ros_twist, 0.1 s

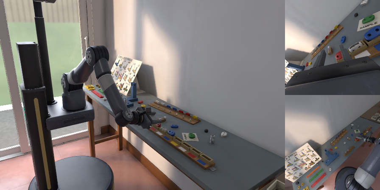R 360 -482 78, 95 14 -28, -1 -88 -47, 48. Base. Camera -294 -1332 570, 52 79 -32, 84 -55 2

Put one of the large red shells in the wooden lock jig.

twist: {linear: {x: 0.004, y: -0.003, z: 0.027}, angular: {x: 1.22, y: 0.69, z: -0.11}}
gripper: {position: 0.048}
cmd_vel: {linear: {x: 0.000, y: 0.000}, angular: {z: 0.00}}
